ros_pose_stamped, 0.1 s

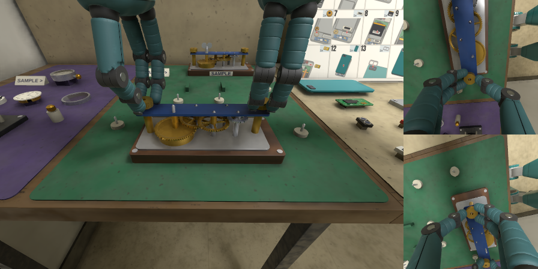R 394 -80 77, -1 0 -100, -98 20 1, 12, tips 0 -15 145, 12 13 147, -12 14 147. L 391 77 76, -1 -1 -100, -99 14 1, 12, tips 0 15 146, 12 -13 146, -12 -14 146. Base. Head 0 37. Camera 188 0 167, 80 0 -60, 0 -100 0
right_pose: {position: {x: 0.3940, y: -0.0798, z: 0.0766}, orientation: {x: 0.633, y: -0.774, z: -0.003, w: 0.002}}
right_gripper: {position: 0.0118}
right_thumb: {thumb_x: 0.0000, thumb_y: -0.0153, thumb_z: 0.1455}
right_index: {index_x: 0.0115, index_y: 0.0134, index_z: 0.1468}
right_middle: {middle_x: -0.0115, middle_y: 0.0138, middle_z: 0.1469}
left_pose: {position: {x: 0.3912, y: 0.0767, z: 0.0755}, orientation: {x: 0.655, y: -0.756, z: -0.001, w: 0.005}}
left_gripper: {position: 0.0120}
left_thumb: {thumb_x: 0.0000, thumb_y: 0.0154, thumb_z: 0.1455}
left_index: {index_x: 0.0115, index_y: -0.0133, index_z: 0.1463}
left_middle: {middle_x: -0.0115, middle_y: -0.0141, middle_z: 0.1460}
base: {forward: 0.0000, left: 0.0000, turn_left: 0.000}
head: {pan: 0.002, tilt: 0.645}

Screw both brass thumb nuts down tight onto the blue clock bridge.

right_pose: {position: {x: 0.3940, y: -0.0797, z: 0.0766}, orientation: {x: 0.427, y: -0.904, z: 0.000, w: 0.004}}
right_gripper: {position: 0.0000}
right_thumb: {thumb_x: 0.0000, thumb_y: -0.0038, thumb_z: 0.1409}
right_index: {index_x: 0.0115, index_y: 0.0057, index_z: 0.1437}
right_middle: {middle_x: -0.0115, middle_y: 0.0049, middle_z: 0.1438}
left_pose: {position: {x: 0.3922, y: 0.0787, z: 0.0765}, orientation: {x: 0.453, y: -0.892, z: -0.002, w: 0.005}}
left_gripper: {position: 0.0000}
left_thumb: {thumb_x: 0.0000, thumb_y: 0.0038, thumb_z: 0.1408}
left_index: {index_x: 0.0115, index_y: -0.0063, index_z: 0.1436}
left_middle: {middle_x: -0.0115, middle_y: -0.0072, middle_z: 0.1434}
base: {forward: 0.0000, left: -0.0001, turn_left: 0.000}
